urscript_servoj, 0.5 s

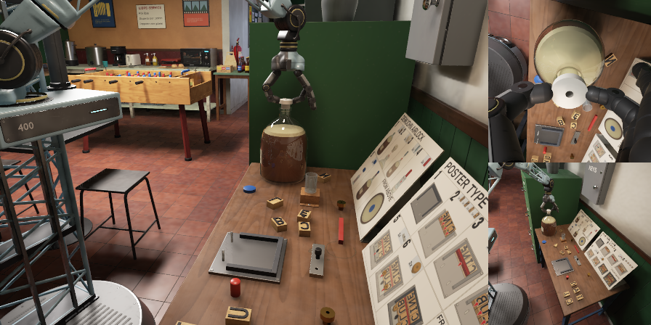R joints -50 47 4 75 -3 59 30, 548 640 286, 0 0 -100, 91 41 -1, 40, tips 0 -33 158, 30 94 176, 0 30 160, -30 94 176. Torso joints 578. Camera 983 -486 505, -44 82 -35, 88 47 0
servoj([-0.8799, 0.8129, 0.0650, 1.3135, -0.0538, 1.0228, 0.5266])
rq_move(188)
set_thumb([0.000, -0.033, 0.158])
set_index([0.030, 0.094, 0.176])
set_middle([0.000, 0.030, 0.160])
set_ring([-0.030, 0.094, 0.176])
set_torso([0.578])

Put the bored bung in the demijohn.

servoj([-0.8803, 0.8244, 0.0645, 1.3236, -0.0548, 1.0005, 0.5277])
rq_move(213)
set_thumb([0.000, -0.027, 0.155])
set_middle([0.000, 0.020, 0.156])
